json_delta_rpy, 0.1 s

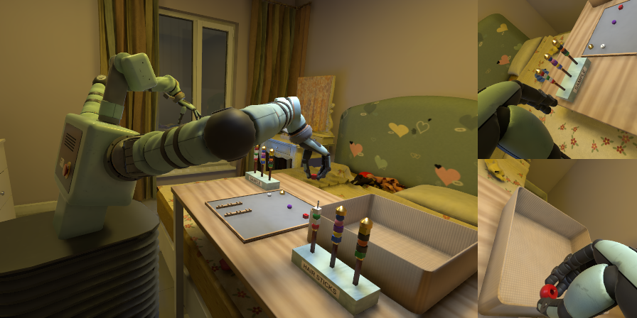R 498 -490 1003, 0 0 -100, 72 -69 0, 12, tips 13 26 104, 18 52 105, 4 49 105. L 530 240 1078, 0 0 -100, -77 64 0, 81, tips 13 10 103, 18 -89 104, 3 -90 105. Base. Camera -140 -858 1209, 66 71 -23, 74 -67 5

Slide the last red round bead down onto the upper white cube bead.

{"right": {"position": {"x": -17.3, "y": -15.6, "z": 3.5}, "rotation": {"roll": 0.2, "pitch": 0.1, "yaw": 0.1}, "grip": 0.00}}
